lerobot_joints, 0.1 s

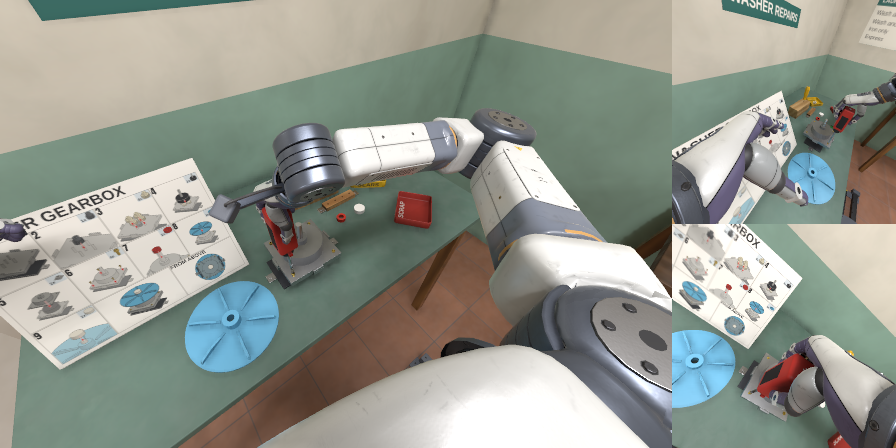R joints 85 42 -77 133 58 -92 77, 448 -89 229, -1 1 -100, 98 18 0, 36, tips 16 21 124, 21 72 125, 4 72 125, -12 69 121, -28 68 109. L joints 48 71 -28 99 127 -74 7, 477 279 329, -32 -66 -68, -87 49 -7, 96, tips 15 12 123, 21 -106 124, 4 -106 125, -13 -107 122, -28 -104 102. Torso joints 686. Base. Head -28 48. Camera 118 -37 596, 59 -31 -74, -47 -88 0
{"right_j1.pos": 84.9, "right_j2.pos": 42.5, "right_j3.pos": -76.5, "right_j4.pos": 133.0, "right_j5.pos": 58.2, "right_j6.pos": -91.5, "right_j7.pos": 76.9, "right_grip.pos": 37, "right_thumb_x.pos": 15.7, "right_thumb_y.pos": 20.8, "right_thumb_z.pos": 123.9, "right_index_x.pos": 21.3, "right_index_y.pos": 71.6, "right_index_z.pos": 125.2, "right_middle_x.pos": 3.8, "right_middle_y.pos": 71.6, "right_middle_z.pos": 124.9, "right_ring_x.pos": -12.2, "right_ring_y.pos": 68.8, "right_ring_z.pos": 121.4, "right_little_x.pos": -27.9, "right_little_y.pos": 67.7, "right_little_z.pos": 109.4, "left_j1.pos": 48.4, "left_j2.pos": 71.4, "left_j3.pos": -28.3, "left_j4.pos": 98.9, "left_j5.pos": 126.9, "left_j6.pos": -73.8, "left_j7.pos": 7.2, "left_grip.pos": 100, "left_thumb_x.pos": 15.1, "left_thumb_y.pos": 12.1, "left_thumb_z.pos": 123.0, "left_index_x.pos": 21.1, "left_index_y.pos": -105.7, "left_index_z.pos": 124.2, "left_middle_x.pos": 4.0, "left_middle_y.pos": -106.2, "left_middle_z.pos": 125.3, "left_ring_x.pos": -12.6, "left_ring_y.pos": -106.9, "left_ring_z.pos": 121.6, "left_little_x.pos": -28.2, "left_little_y.pos": -104.4, "left_little_z.pos": 102.2, "t1.pos": 685.9, "forward.pos": 0.0, "left.pos": 0.0, "turn_left.pos": 0.0, "pan.pos": -28.0, "tilt.pos": 48.1}

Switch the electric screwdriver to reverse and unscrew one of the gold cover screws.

{"right_j1.pos": 84.3, "right_j2.pos": 42.7, "right_j3.pos": -77.1, "right_j4.pos": 133.0, "right_j5.pos": 57.8, "right_j6.pos": -91.1, "right_j7.pos": 76.7, "right_grip.pos": 22, "right_thumb_x.pos": 16.1, "right_thumb_y.pos": 54.0, "right_thumb_z.pos": 112.9, "right_index_x.pos": 20.7, "right_index_y.pos": 52.3, "right_index_z.pos": 119.5, "right_middle_x.pos": 4.1, "right_middle_y.pos": 61.8, "right_middle_z.pos": 122.1, "right_ring_x.pos": -11.6, "right_ring_y.pos": 63.8, "right_ring_z.pos": 120.5, "right_little_x.pos": -27.8, "right_little_y.pos": 67.6, "right_little_z.pos": 109.4, "left_j1.pos": 48.7, "left_j2.pos": 71.0, "left_j3.pos": -28.5, "left_j4.pos": 98.6, "left_j5.pos": 126.7, "left_j6.pos": -74.0, "left_j7.pos": 7.4, "left_grip.pos": 100, "left_thumb_x.pos": 15.2, "left_thumb_y.pos": 12.2, "left_thumb_z.pos": 123.3, "left_index_x.pos": 21.1, "left_index_y.pos": -105.7, "left_index_z.pos": 124.2, "left_middle_x.pos": 4.0, "left_middle_y.pos": -106.2, "left_middle_z.pos": 125.3, "left_ring_x.pos": -12.6, "left_ring_y.pos": -106.9, "left_ring_z.pos": 121.5, "left_little_x.pos": -28.2, "left_little_y.pos": -104.4, "left_little_z.pos": 102.2, "t1.pos": 685.3, "forward.pos": 0.0, "left.pos": 0.1, "turn_left.pos": 0.0, "pan.pos": -27.9, "tilt.pos": 48.1}
